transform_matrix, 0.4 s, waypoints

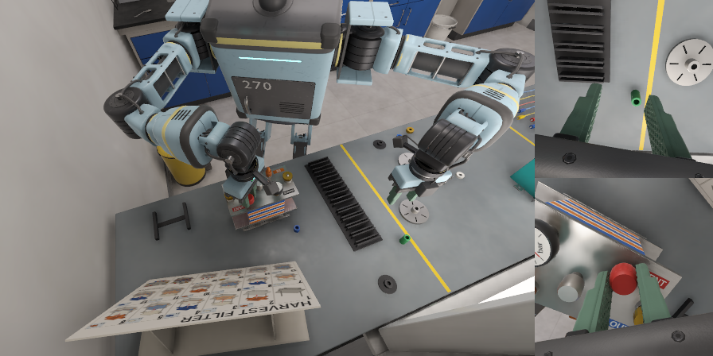R 469 -7 161, 0 -1 -100, 95 -31 1, 26. L 405 390 162, 0 0 -100, -34 94 0, 44. Base. Camera 783 121 726, -56 -13 -82, -18 98 -4
right matrix: 0.310 0.951 0.004 0.469 0.951 -0.310 -0.005 -0.007 -0.004 0.005 -1.000 0.161; gripper: 0.026
left matrix: -0.940 -0.342 0.005 0.405 -0.342 0.940 0.004 0.390 -0.006 0.002 -1.000 0.162; gripper: 0.044
base: 0.000 0.000 0.000

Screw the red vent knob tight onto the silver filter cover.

right matrix: 0.940 0.340 0.006 0.470 0.340 -0.940 -0.008 -0.007 0.003 0.010 -1.000 0.160; gripper: 0.001
left matrix: -0.940 -0.342 0.004 0.406 -0.342 0.940 0.004 0.390 -0.005 0.002 -1.000 0.162
